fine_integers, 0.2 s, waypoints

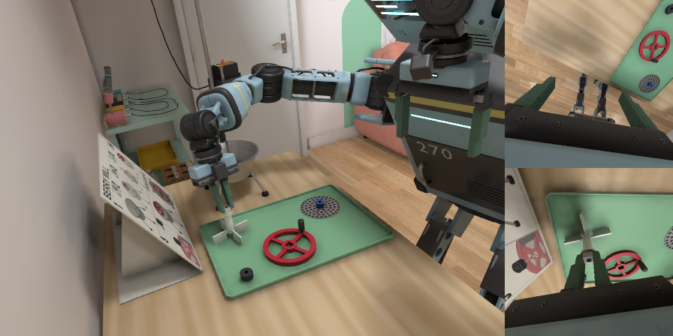R 608 -293 960, 0 26 -97, -100 0 0, 15. L 414 124 1185, 0 0 -100, 0 -100 0, 110. Base. Camera 933 425 1442, -45 -77 -45, -82 56 -14
60789,-29258,96016,-20822,20862,2755,1539,41420,12390,118521,31408,13,-11,11000,0,0,0

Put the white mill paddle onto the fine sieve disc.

60710,-29365,98491,-20767,20903,2749,0,41409,12395,118527,31406,14,-13,11000,-11,-7,-1
